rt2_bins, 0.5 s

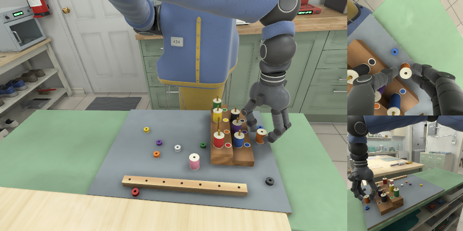R 550 351 56, 1 3 -100, 57 82 3, 32, tips 0 -28 176, 15 27 178, -15 27 178. Camera 1080 272 509, -73 -30 -61, -32 94 -9

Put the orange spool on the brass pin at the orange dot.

0 128 127 128 128 128 128 214 128 131 128 128 125 128 128 125 128
